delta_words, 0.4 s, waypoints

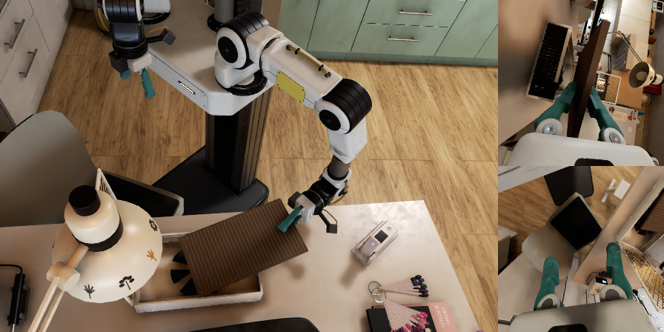R -196 626 664, 0 100 0, 74 0 -67, 72. L 167 873 441, -72 10 -68, -11 -99 -3, 6. Camera 984, 7 81 58, 100 -9 0

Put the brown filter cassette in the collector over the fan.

R right 0 L left 11 down 1 near 52 tipaway 1 cw 14 tipright 1 close 6
